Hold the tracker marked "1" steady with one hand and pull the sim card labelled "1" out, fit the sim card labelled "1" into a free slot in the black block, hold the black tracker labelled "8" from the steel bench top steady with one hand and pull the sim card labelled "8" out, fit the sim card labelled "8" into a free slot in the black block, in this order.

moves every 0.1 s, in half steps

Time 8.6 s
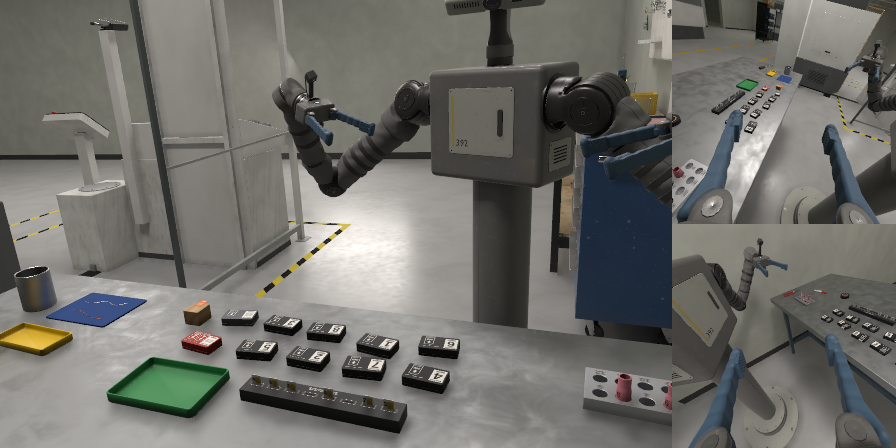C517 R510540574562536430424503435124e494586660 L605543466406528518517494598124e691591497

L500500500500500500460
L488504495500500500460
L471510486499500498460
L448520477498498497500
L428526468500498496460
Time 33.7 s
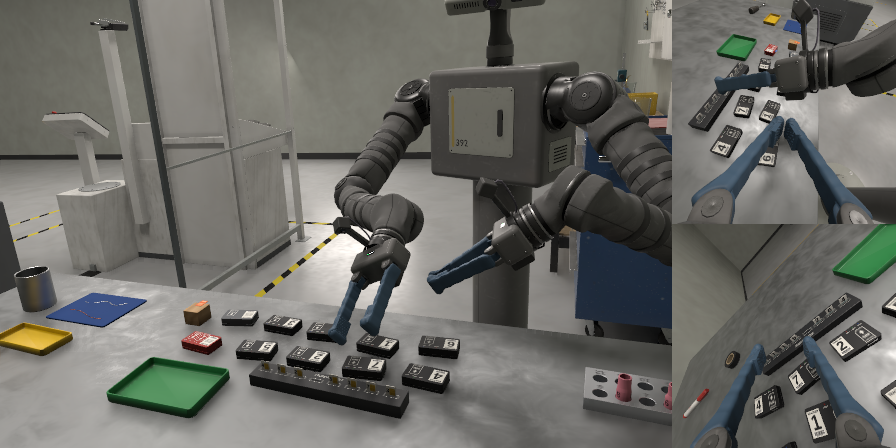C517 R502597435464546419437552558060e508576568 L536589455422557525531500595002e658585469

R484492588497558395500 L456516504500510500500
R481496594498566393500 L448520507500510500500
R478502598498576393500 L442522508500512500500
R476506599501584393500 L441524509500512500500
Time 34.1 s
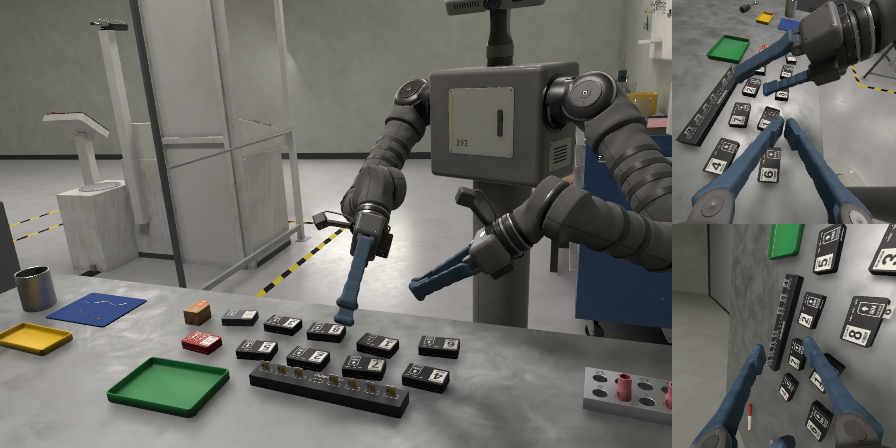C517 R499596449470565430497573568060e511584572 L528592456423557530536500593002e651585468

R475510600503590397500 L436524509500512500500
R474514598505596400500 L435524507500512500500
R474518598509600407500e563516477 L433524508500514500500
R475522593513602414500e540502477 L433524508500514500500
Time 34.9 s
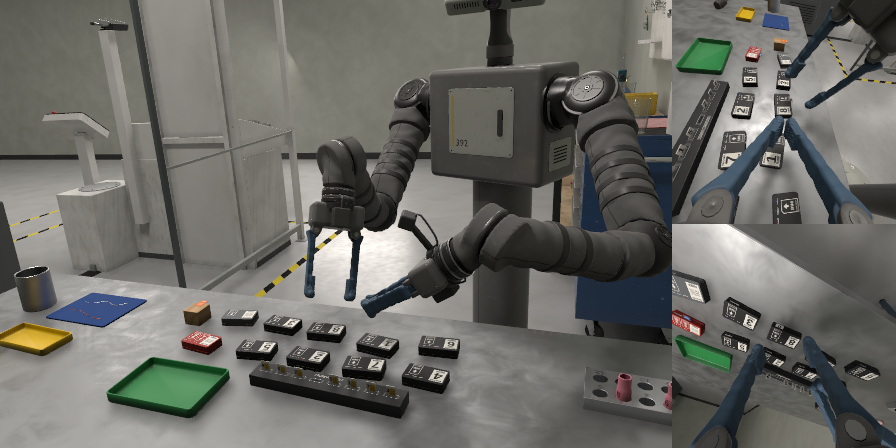C517 R492601476486591462597521513060e521588569 L508600459429557541550500587002e629584466

R487524549528582456500e466460485 L448520507500510500500
R490522538528572465500e467456482 L455516505500508500500
R493520527528558472500e468456481 L464514505500506500500
R497518518523544480500e474460483 L472510504498506501500
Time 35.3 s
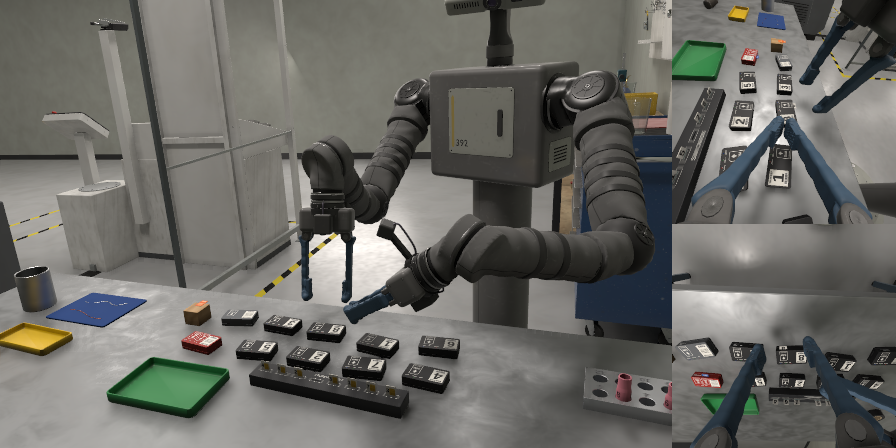C517 R490605482493598480597503477060e516582566 L501602459431557544554500584002e620582467

R497510511515528487500e482472489 L483506503
hold
R499502503503506498500
hold
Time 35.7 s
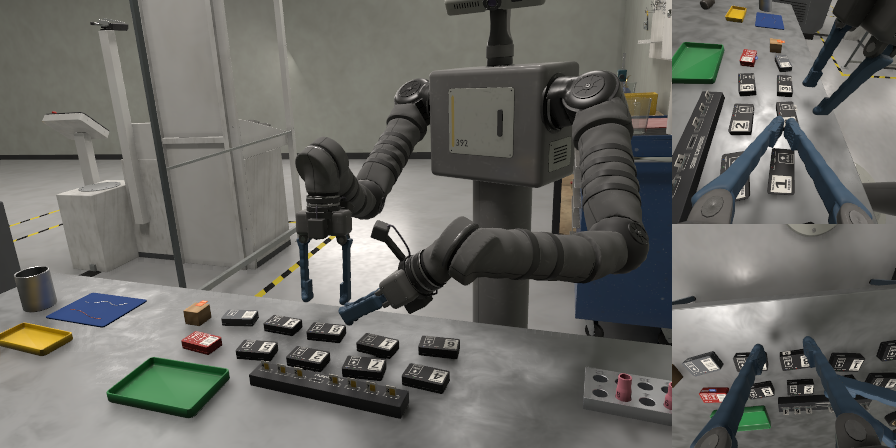C517 R490606483495599485595500469060e514578565 L500603460431557545555500583002e618582467

hold
hold
R500508496500500500464 L488506507
R499514494 L475510517
R498522492 L463514524
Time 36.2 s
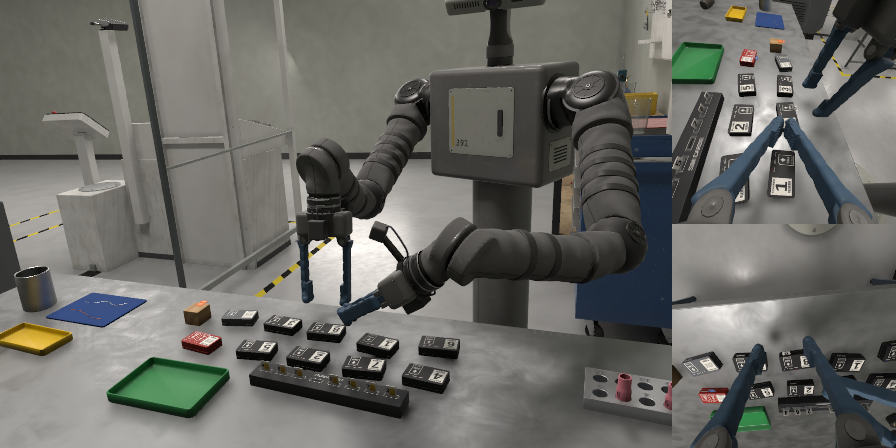C517 R490607483495599486595500469055e514578565 L498603461431557545555500584002e617582467

R495524491 L458516527
R497526490 L456516528
R497524490 L456516528
R498524492 L457516529e459504521
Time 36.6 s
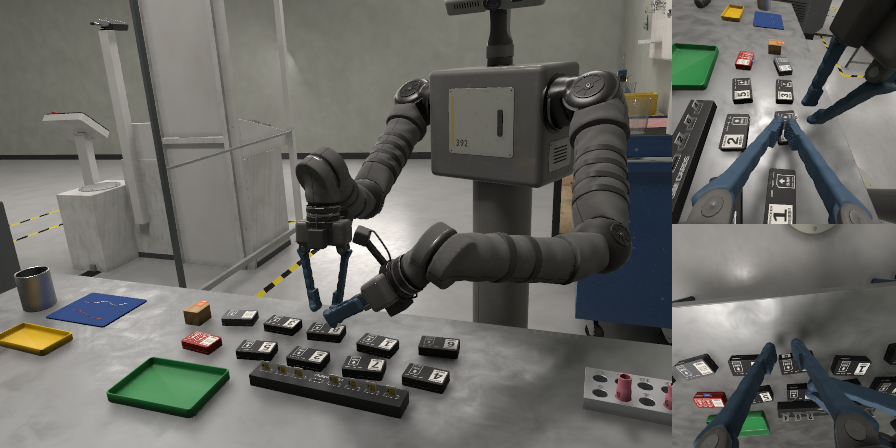C517 R490611481495599486595500469024e514578565 L492606465431557545555500583002e611582470

R498524492498502501500 L458516527500500500500e459504521
R497524490 L465520523
R496522489 L475522517
R496516489 L487526510
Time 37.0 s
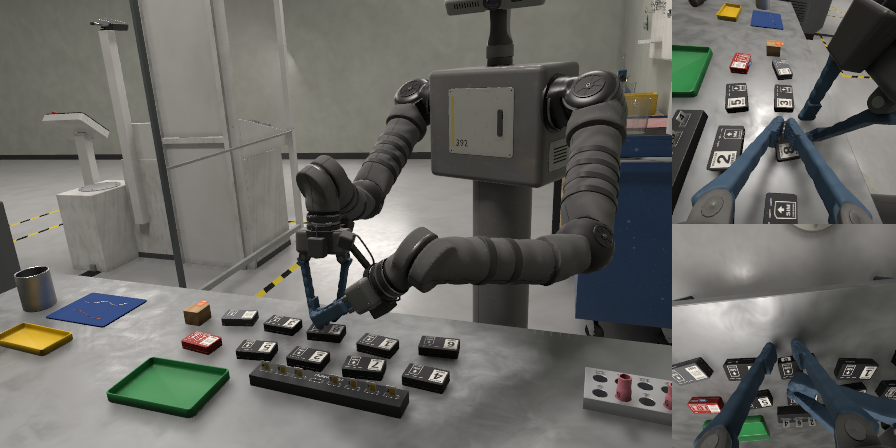C517 R489614480495599486595500468024e513578565 L486609468432557545555500583002e606583473

R497512490 L495528507
R498510492 L500526504
R497510495 L504528502
R498508497 L504528502501500497500
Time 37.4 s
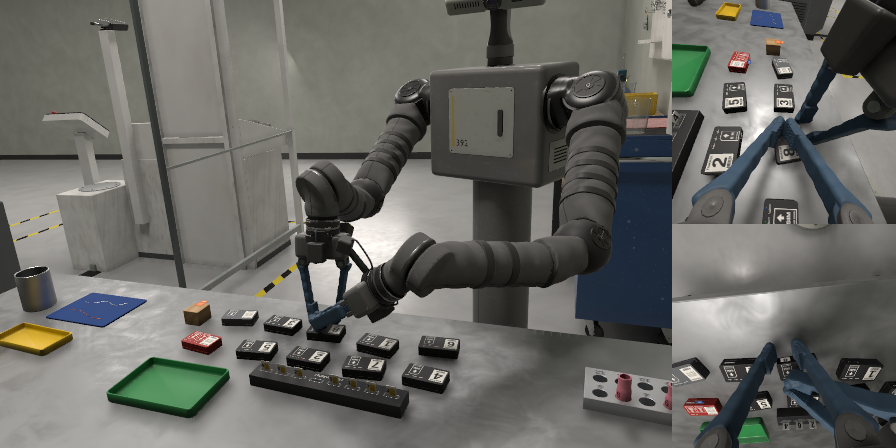C517 R489616479494599485595501468024e513578565 L485610469431556545555501583000e606584473

hold
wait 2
R498502497
R496502493
hold
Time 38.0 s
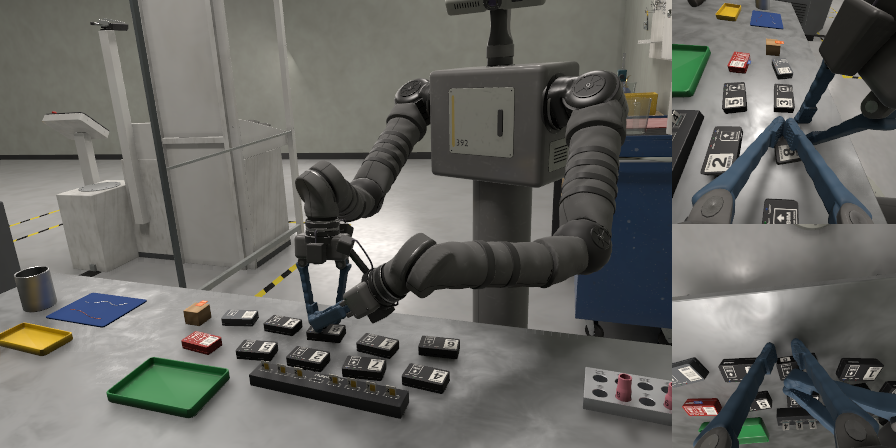C517 R489616478495599485595500468024e513577565 L485610469431556545555501583000e606584473

hold
R498502497500500500486
hold
hold
hold
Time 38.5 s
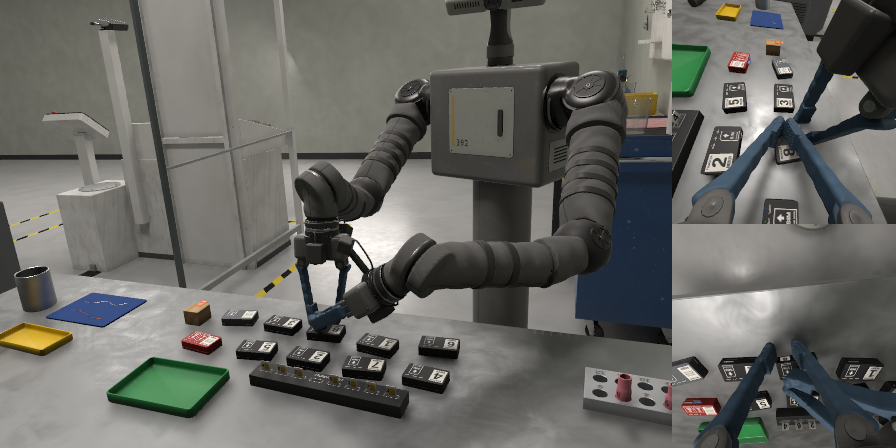C517 R489616478495599485595500468023e513577564 L485610469431556545555501583000e606584473

hold
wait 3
R498500501500500500496
R502500511500500500505
R504500514
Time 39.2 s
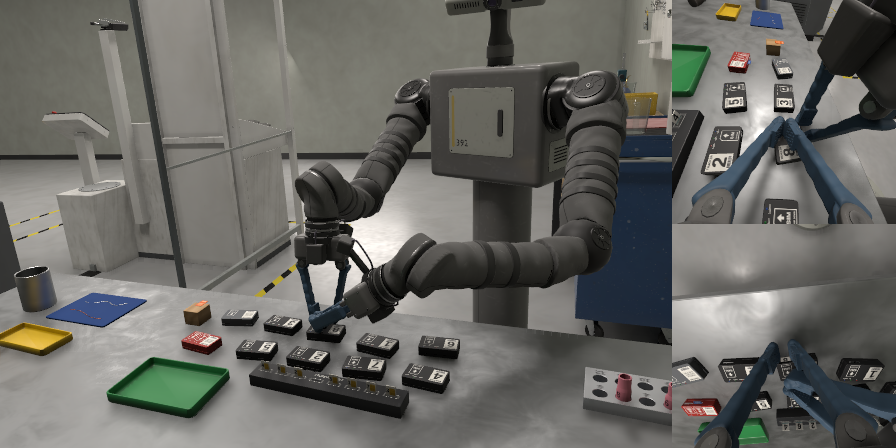C517 R489616479495599485595500468014e513577565 L485610469431556545555501583000e606584473

hold
R502500508500500500510
R499500503500500500506
hold
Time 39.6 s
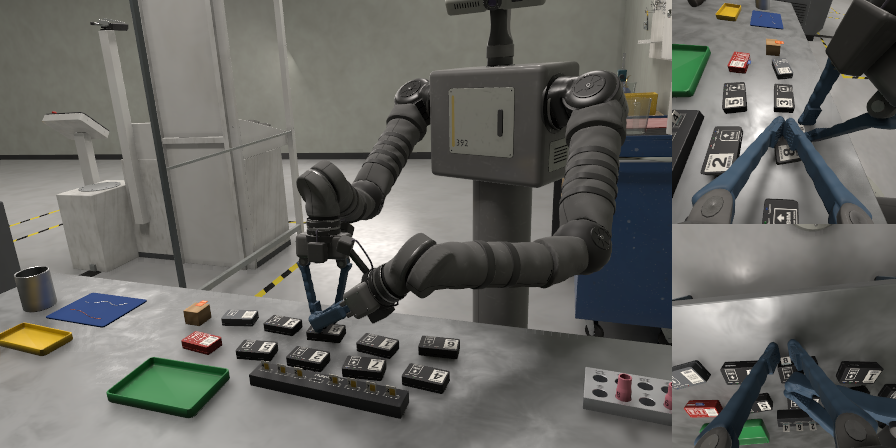C517 R489616480494599485595500468017e513579566 L485610469431556545555501583000e606584473

hold
hold
hold
R500502496
R498500492
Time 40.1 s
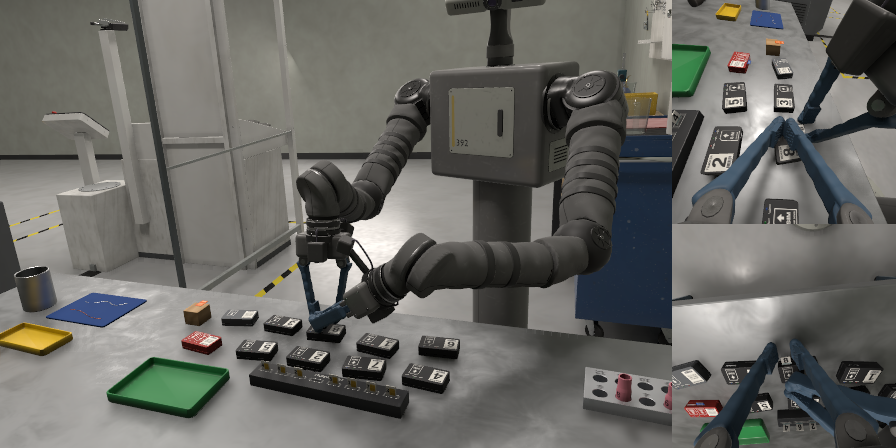C517 R489616480495599485595500468020e513579566 L485610469431556545555501583000e606584473

R497500490
R498502492
hold
hold
hold
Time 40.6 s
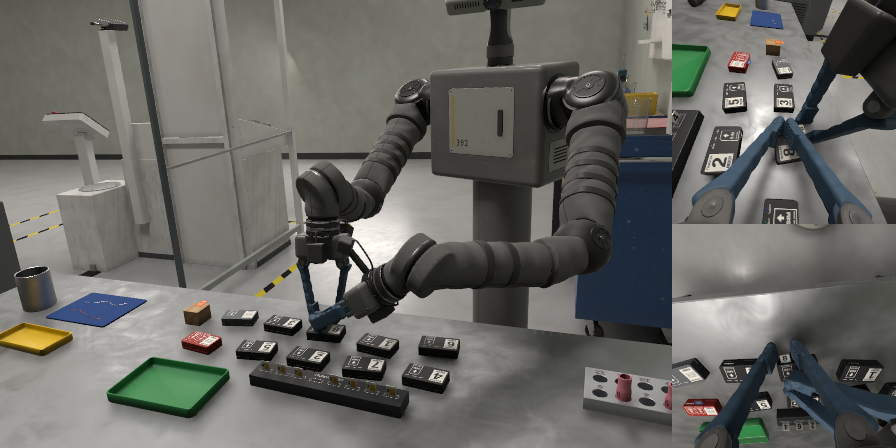C517 R489616479494599485595500468020e513578565 L485610469431556545555501583000e606584473

R499502498500500500488
hold
hold
hold
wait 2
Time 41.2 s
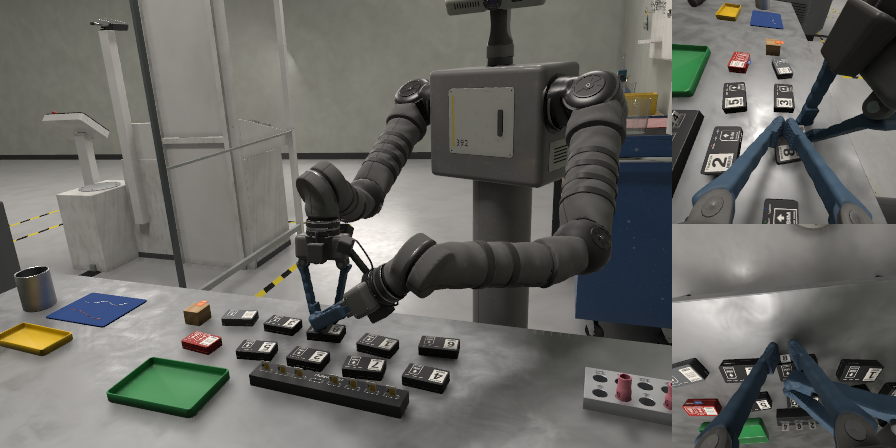C517 R489616479494599485595501468014e513578565 L485610469431556545555501583000e606584473

R500502504
R502502511
R504500519
R507500524
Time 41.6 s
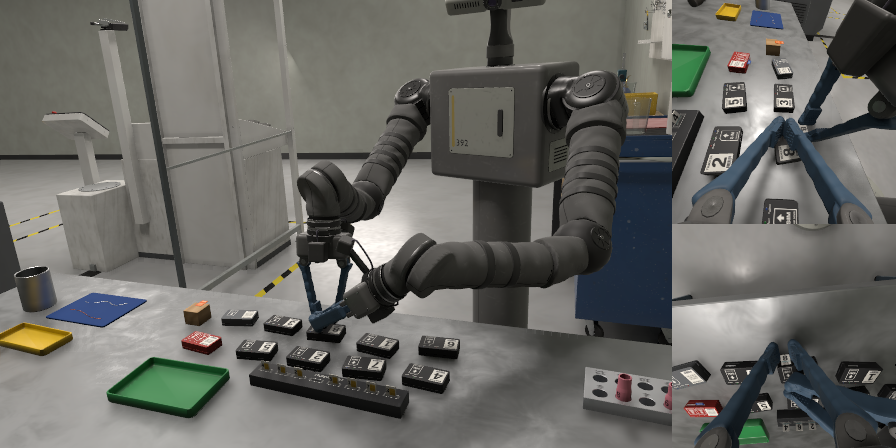C517 R489616481494599485595500468014e513579566 L485610469431556545555501583000e606584473

R507500524
hold
hold
hold
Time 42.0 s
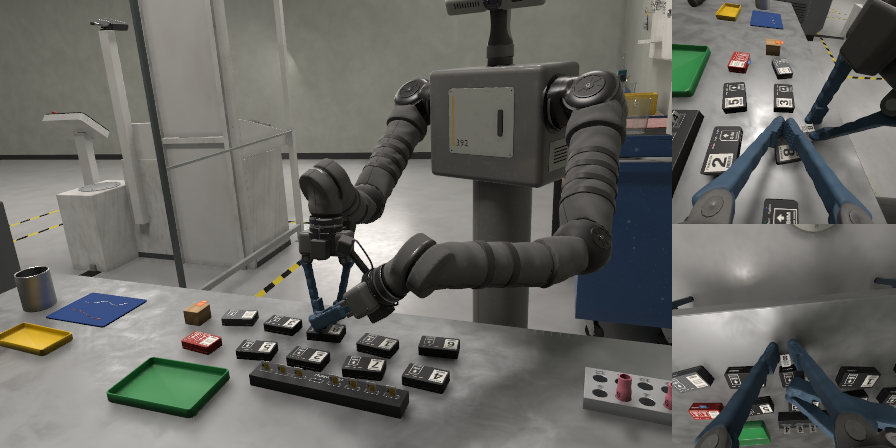C517 R490616483494599485595501468014e514582568 L485610469431556545555501583000e606584473

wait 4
R499502498
hold
hold
R499502498
hold
hold
R500488500495488503500 L503508501500500496508
R502476499489476509500 L504490500
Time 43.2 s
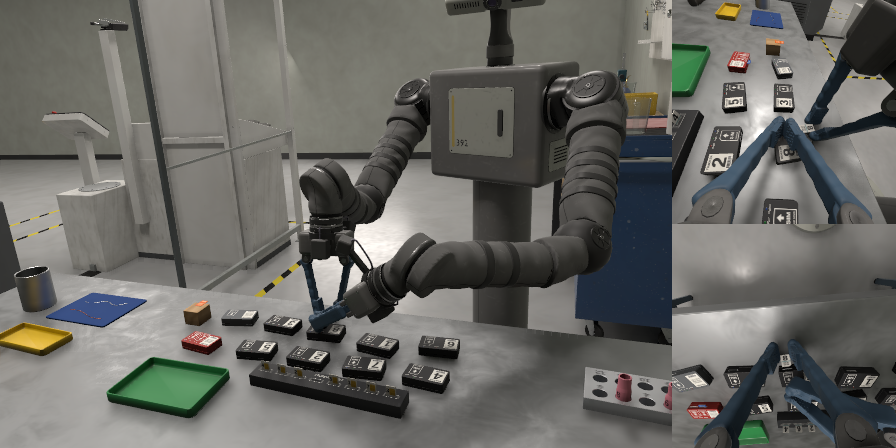C517 R490615483494598484596501471014e514582568 L485610469431557545555500583000e606584473

R500464493484460516500 L518478494501494497500
R501456486482446522500 L534466487500488500500
R498452473482432529500 L556456481500482500500e570522490
R499450462483422535500 L577452477500480500500
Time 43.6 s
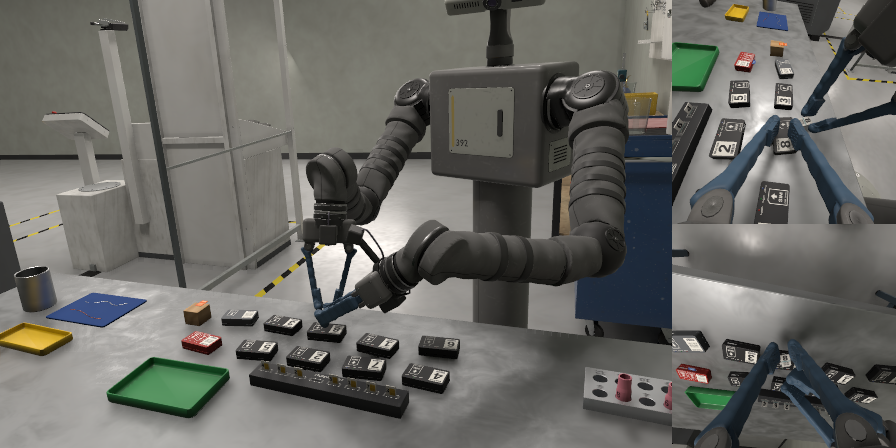C517 R490609481489595472599511499014e511584572 L491606467429557541550500587014e611585472

R498452448485412541500 L596448479500478500500
R497454435487406549500 L611444480500480500540
R494456422488400555500 L619444482500480500540
R492458414490396563500 L623444485500484500540e620504491
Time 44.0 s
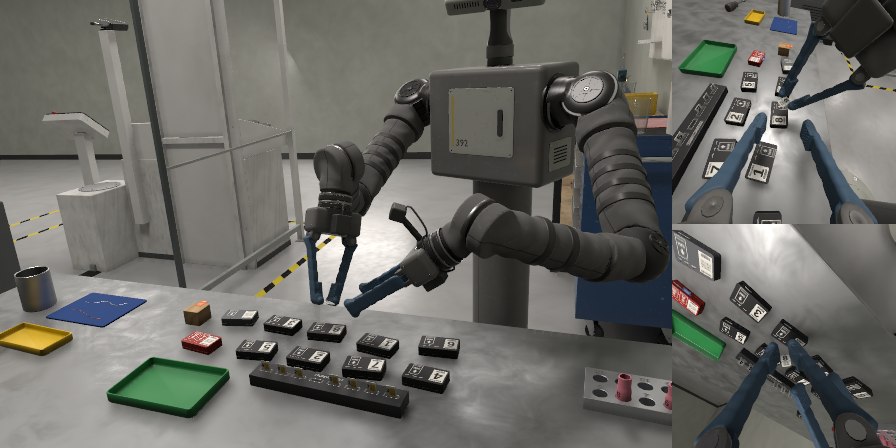C517 R490602471482589459582537544014e506580573 L508597464425558532539501592054e629588469

R491462408494394570500 L620448488502486499526
R491466401496392576500 L611452492502488499500
R491472397499394582500 L595460493502490499500
R490476395501398585500 L576468495
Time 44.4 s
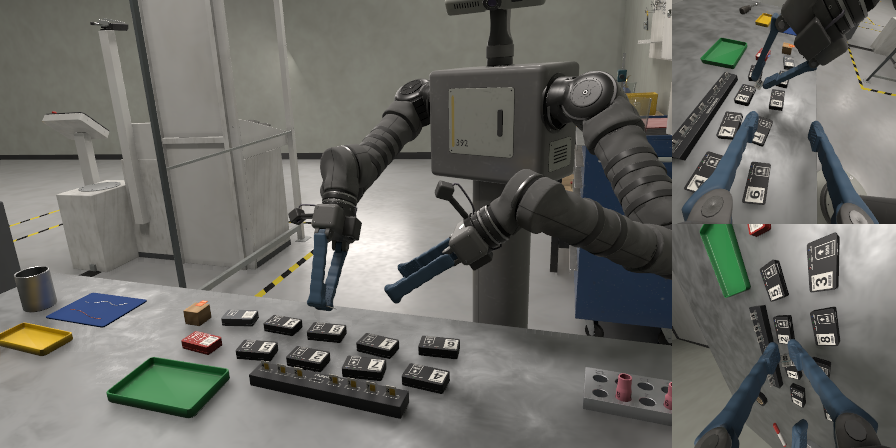C517 R489597457476582447534558574014e502572570 L523591462423558527533500594080e645587469

R490482395503402589500 L549478497500496500500
R490488395502408591500
R489494398503414593500
R491500404505420592500
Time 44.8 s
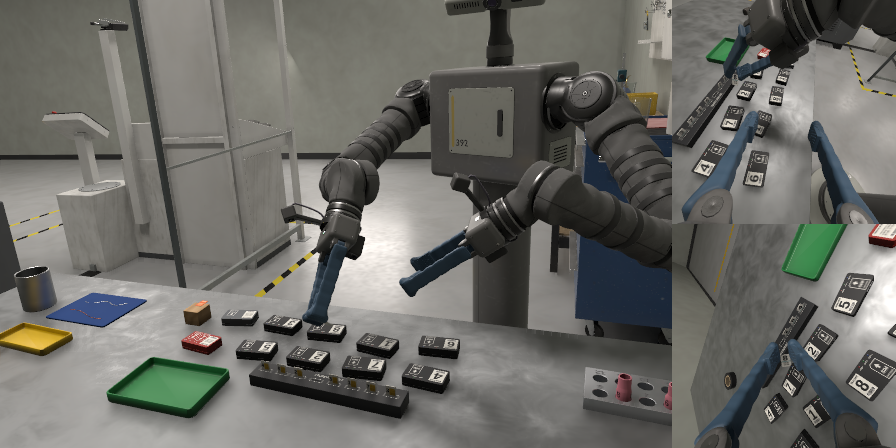C517 R487595439469568434459554574014e501564566 L529588462422558525531500595080e651586469

R491506413504430590500 L502500499
R492512422503438586500
R493520432500448581500
R494524441501458573500
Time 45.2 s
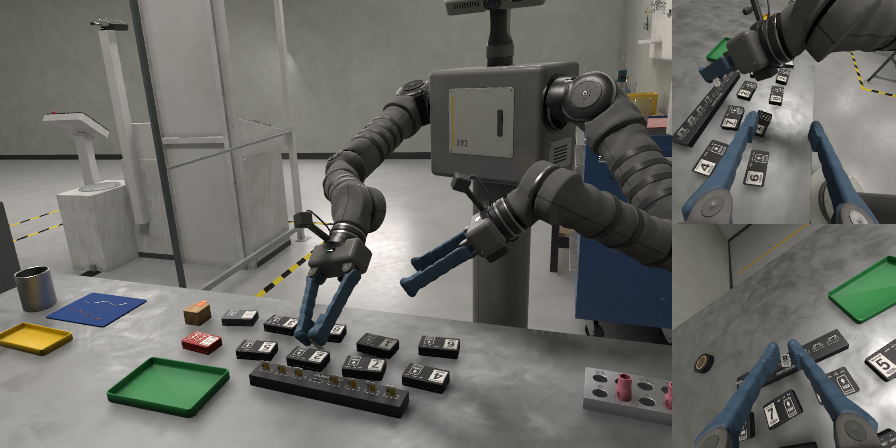C517 R485597427465555424420524555014e504559561 L529588462422558525531500595080e652586469

R496528456498468564500
R497530467498476552500
R499524482498484536500
hold
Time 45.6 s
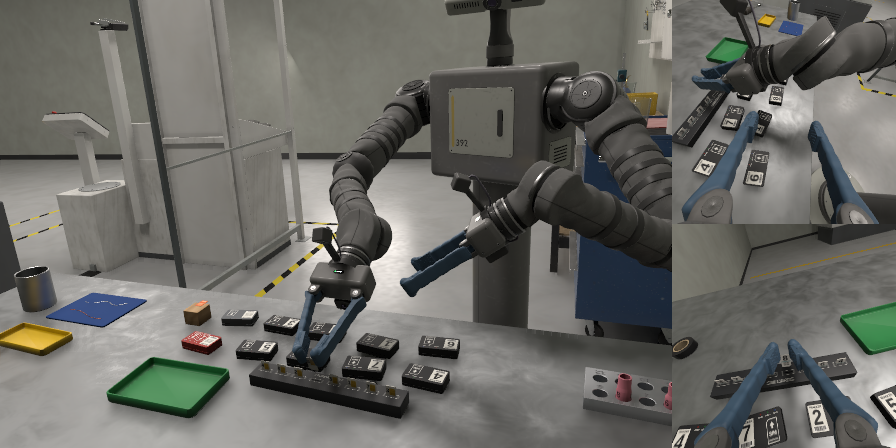C517 R485601422461544419410501544014e508560558 L529588462422558525531500595080e652586469

hold
hold
hold
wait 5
R500508500499498498500
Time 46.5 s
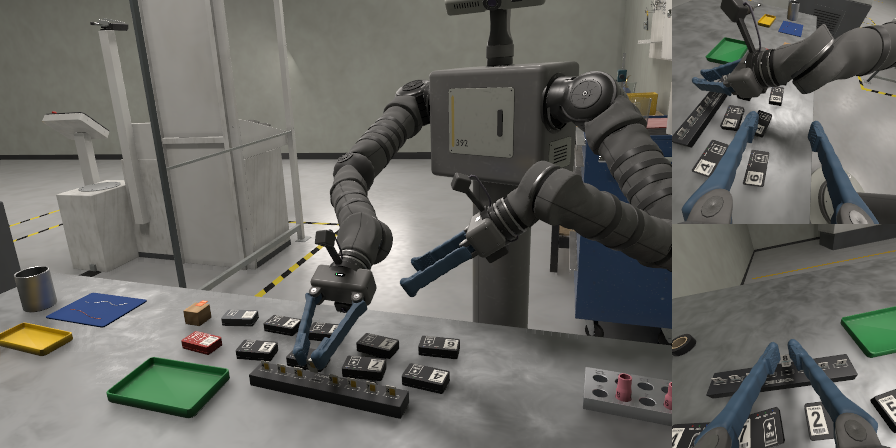C517 R485601422461543418410499543014e509561558 L529588462422558525531500595080e652586469

R499518498
R499524498
R501522497
R500518500
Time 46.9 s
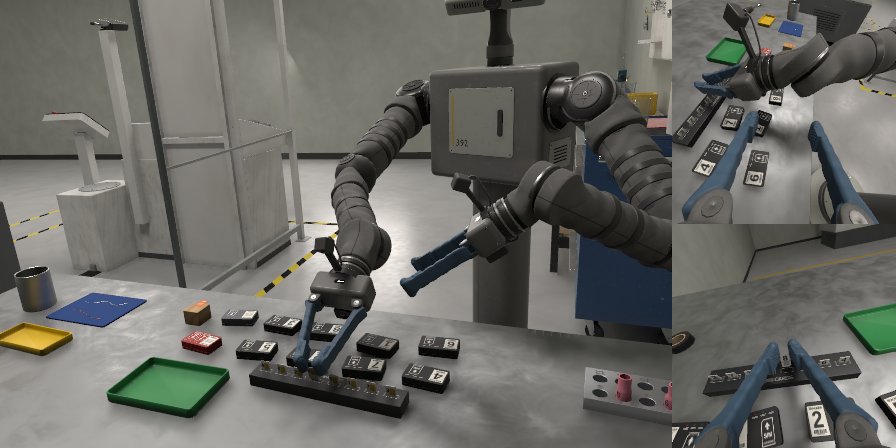C517 R485604422462543418409500542014e510562557 L529588462422558525531500595080e652586469

R500512500
hold
R500504500
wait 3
R499502503
R500502504
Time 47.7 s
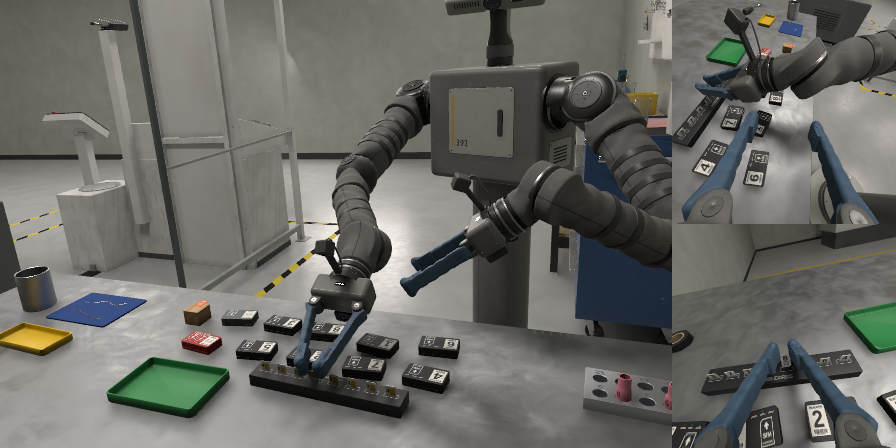C517 R485605422462543418409500542014e510562557 L529588462422558525531500595080e652586469

R501502506
R502504508
R504504507498500501500
R505504509492500502500
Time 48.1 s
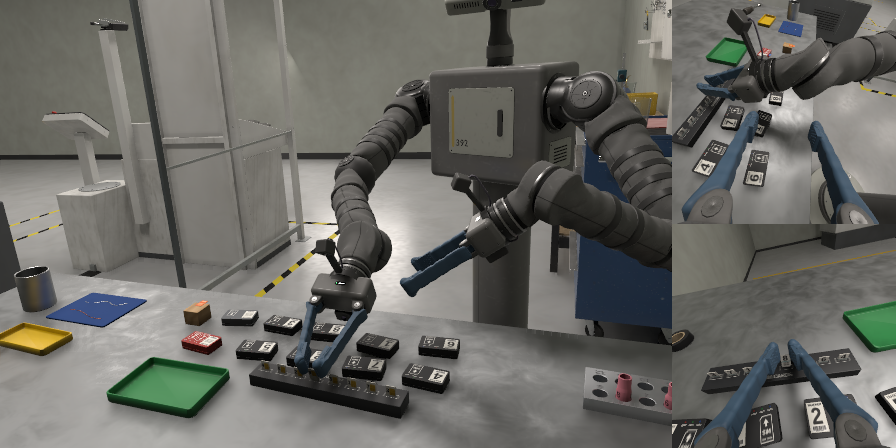C517 R485605422462542418409500542014e509563558 L529588462422558525531500595080e652586469

R505502509483500507500
R502498508472500512500
R505500509467500515500
R504500507472500512500
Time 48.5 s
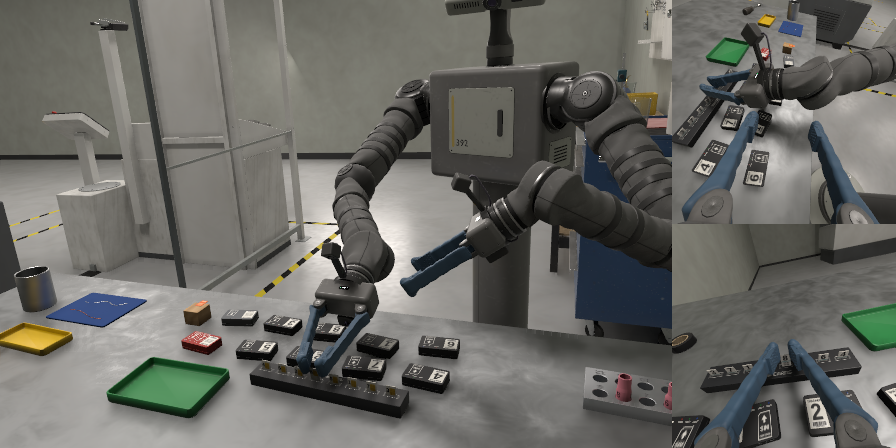C517 R486606424460534415409500542014e509569562 L529588462422558525531500595080e652586469

hold
R501500502491500505500
hold
hold
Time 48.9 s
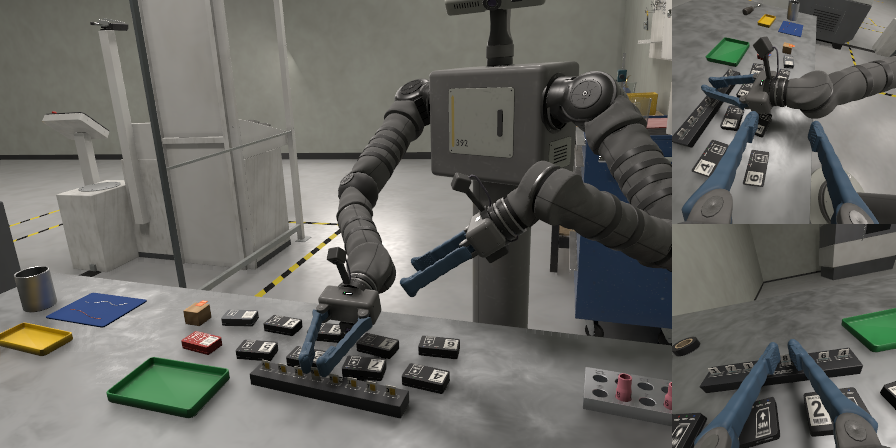C517 R486606424459523412409500542014e511574564 L529588462422558525531500595080e652586469

hold
R500500500
hold
R501502502494500501500
R502506503489500504500
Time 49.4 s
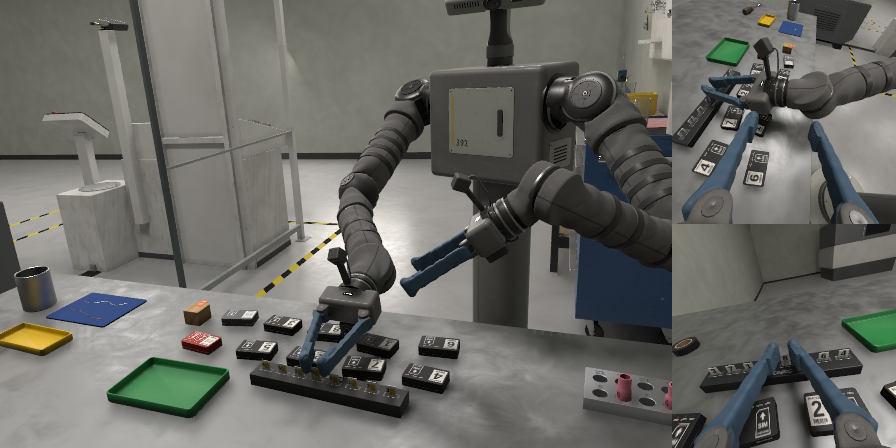C517 R486606424459521411409500542014e511574564 L529588462422558525531500595080e652586469

R502510503
R502514503
hold
hold
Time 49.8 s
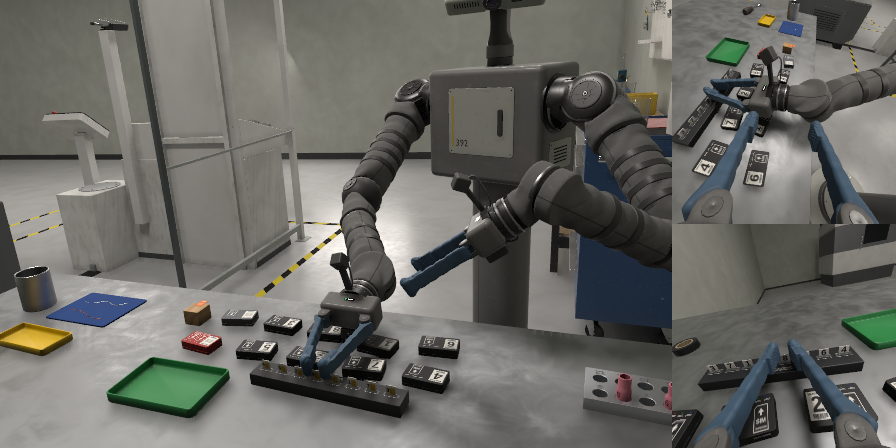C517 R487607425459517411409500542014e513577565 L529588462422558525531500595080e652586469

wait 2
R500504500500500500510
R500504500500500500503
hold
R503502505
R506498510
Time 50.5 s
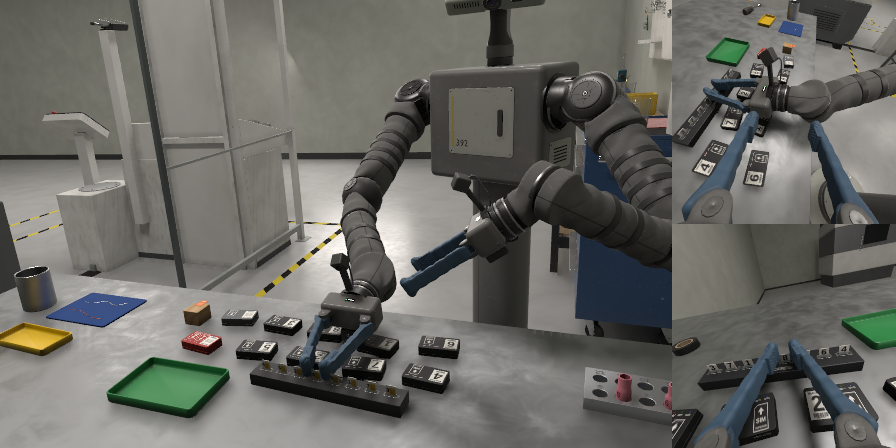C517 R487607425459517411409500542017e513577565 L529588462422558525531500595080e652586469

R508482518
R511470524502500499500
R512454532510500494500
R517446541522500490540
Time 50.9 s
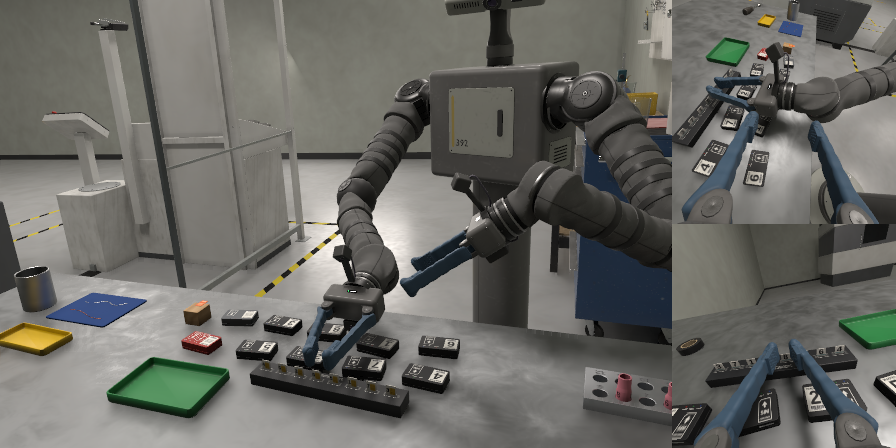C517 R488604428459519411409500542017e508578568 L529588462422558525531500595080e652586469

R522440550533500485540
R528440553538498482540
R530440556540498481540
R529442555540498481540
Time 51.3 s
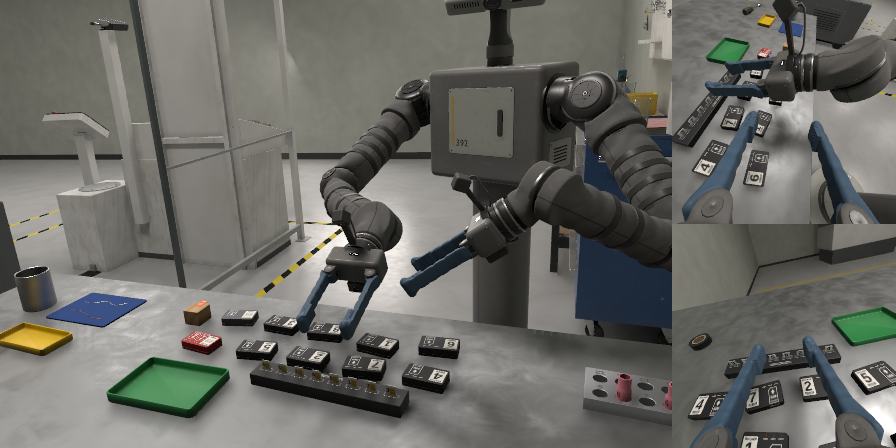C517 R491594436461537416410501543062e498570572 L529588462422558525531500595080e652586469

R523458540530498487528
R513474523519498493500
hold
hold
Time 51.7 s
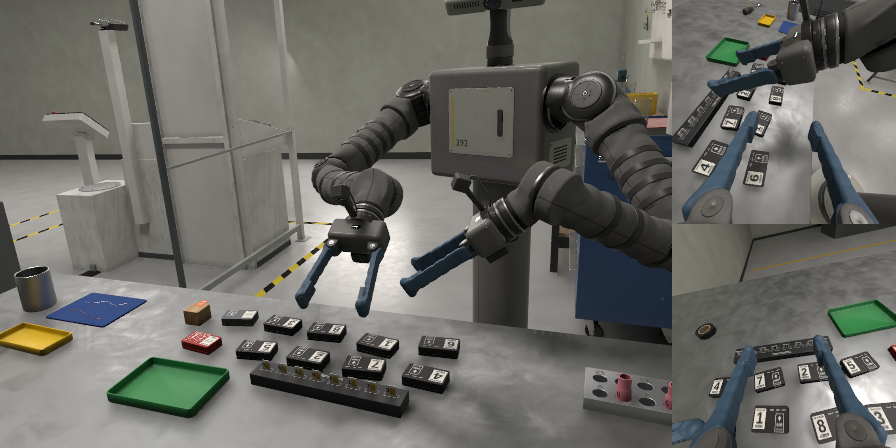C517 R494589441464549421409500542090e495565573 L529588462422558525531500595080e652586469

hold
hold
hold
hold
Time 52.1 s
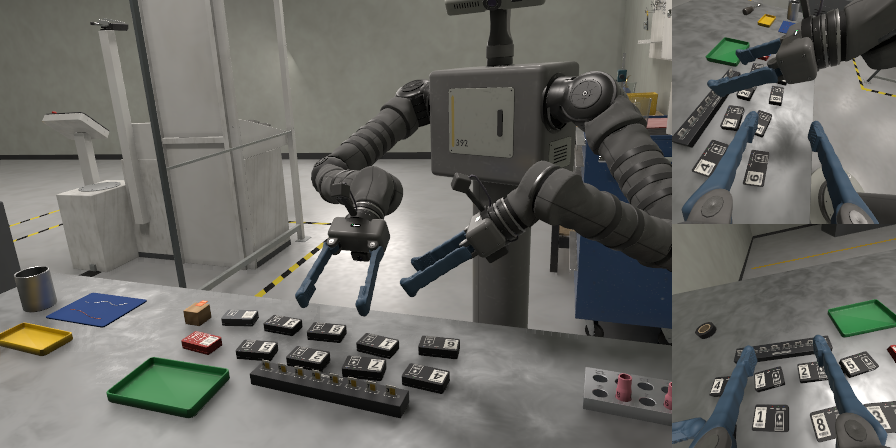C517 R494589441464550421409500542090e495564572 L529588462422558525531500595080e652586469

hold
hold
hold
hold
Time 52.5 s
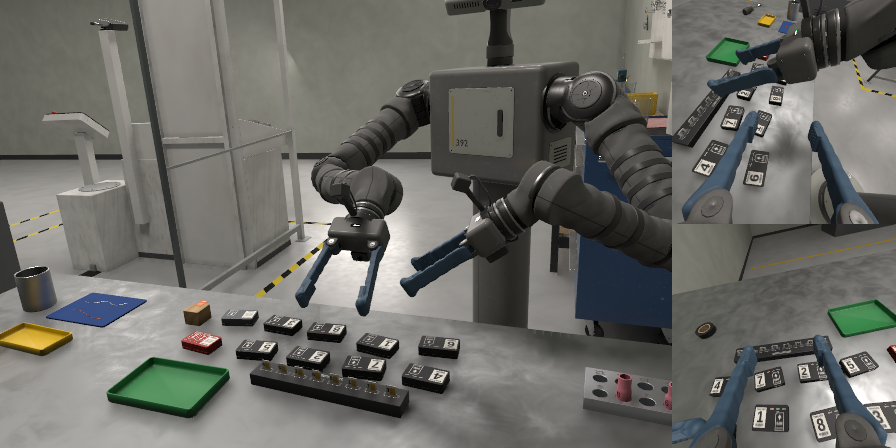C517 R494589441464550421409500542090e494564572 L529588462422558525531500595080e652586469

hold
hold
hold
hold
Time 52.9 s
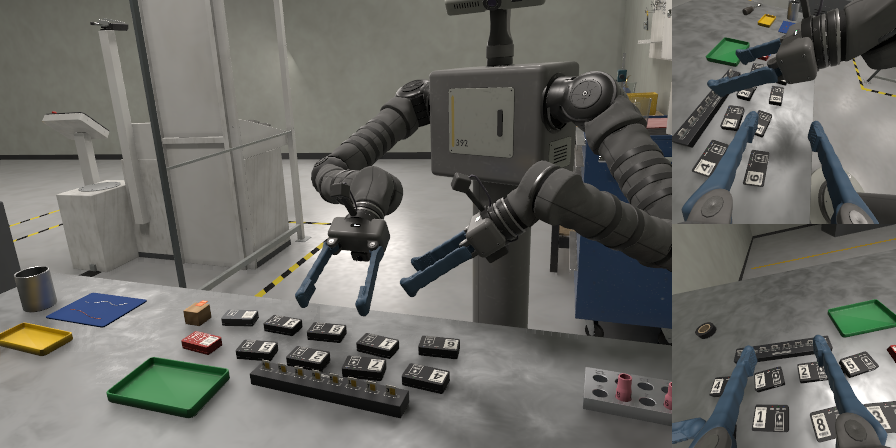C517 R494589441464550421409500542090e495564572 L529588462422558525531500595080e652586469

done
